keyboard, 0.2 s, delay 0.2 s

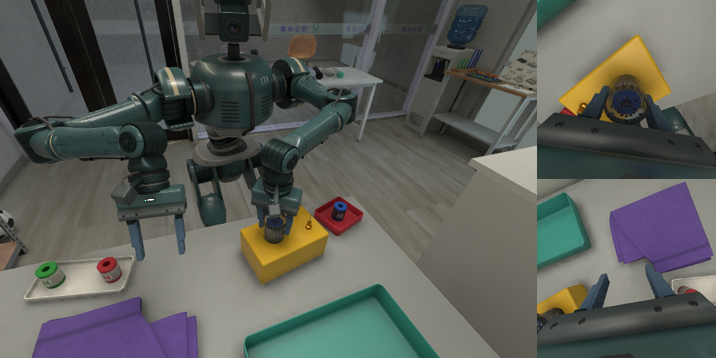R -190 408 306, 10 90 -43, -97 0 -22, 64. L 35 481 445, 0 100 0, -94 0 33, 59. Base. Camera 615, 2 60 80, 100 -4 0

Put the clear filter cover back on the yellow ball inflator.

L> s1 q22 z11
